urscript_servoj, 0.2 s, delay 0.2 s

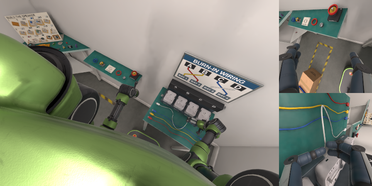R joints 23 1 75 10 -76 -111, 436 -242 59, 9 75 -66, 2 66 75, 1, tips 0 -8 125, 12 9 130, -12 11 131. L joints 4 -22 117 11 -71 81, 417 290 181, 37 51 -77, 19 -86 -48, 126, tips 0 75 145, 12 -74 147, -12 -74 147. Torso joints 814. Base. Camera 87 27 998, 38 20 -90, 46 -89 0
servoj([0.3999, 0.0107, 1.3074, 0.1669, -1.3252, -1.9317]) # right
rq_move(253) # right
set_thumb([0.000, -0.008, 0.125]) # right
set_index([0.012, 0.009, 0.130]) # right
set_middle([-0.012, 0.011, 0.131]) # right
servoj([0.0657, -0.3854, 2.0462, 0.1959, -1.2477, 1.4152]) # left
rq_move(0) # left
set_thumb([0.000, 0.075, 0.145]) # left
set_index([0.012, -0.074, 0.147]) # left
set_middle([-0.012, -0.074, 0.147]) # left
set_torso([0.814])
set_base([0.000, 0.000, 0.0000])

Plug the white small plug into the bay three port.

servoj([0.3711, 0.0754, 1.1971, 0.1825, -1.2998, -1.9436]) # right
rq_move(255) # right
set_thumb([0.000, 0.001, 0.118]) # right
set_index([0.012, -0.001, 0.124]) # right
set_middle([-0.012, -0.002, 0.123]) # right
servoj([0.0655, -0.3865, 2.0472, 0.1955, -1.2471, 1.4155]) # left
set_base([0.000, 0.000, 0.0002])
